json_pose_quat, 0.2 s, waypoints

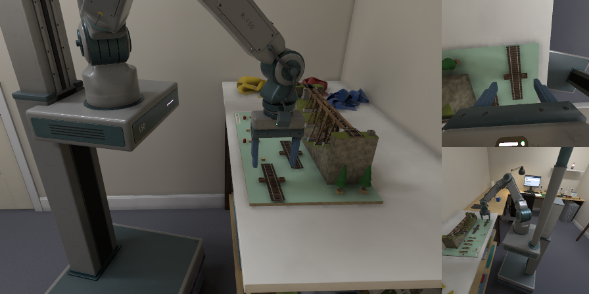R 524 -107 68, 0 1 -100, -96 -27 -1, 78. Base. Camera 548 -745 440, -21 86 -47, 97 23 0
{"arm": {"position": [0.524, -0.107, 0.068], "rotation": [0.004, -0.797, 0.604, 0.001], "gripper": 0.078}, "base": [0.000, 0.000, 0.000]}

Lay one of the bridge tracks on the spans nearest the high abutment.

{"arm": {"position": [0.524, -0.107, 0.043], "rotation": [0.000, -0.793, 0.609, -0.005]}}
